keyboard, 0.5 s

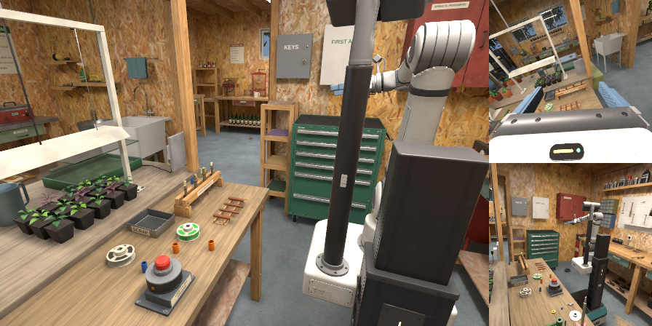R 346 87 998, -90 20 40, 43 22 87, 110. Base. Camera 1401, 0 35 94, 100 1 0

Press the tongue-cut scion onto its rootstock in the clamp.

B 125 15 16.8
